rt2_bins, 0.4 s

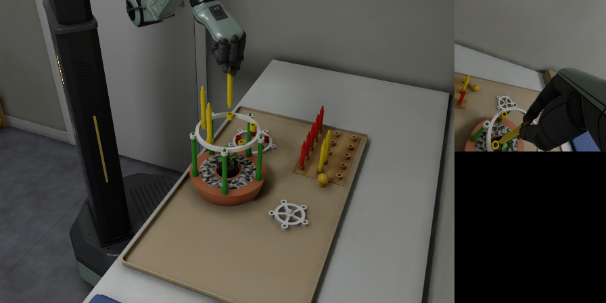R 183 -499 335, 2 -5 -100, 21 -98 5, 0, tips 19 44 149, 22 66 150, 8 54 76, -13 51 67. Base. Camera -276 -1494 907, 33 72 -60, 91 -41 0

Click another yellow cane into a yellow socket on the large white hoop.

0 129 129 121 128 128 128 255 128 128 128 128 128 128 128 128 128 128 128 128 128 128 128
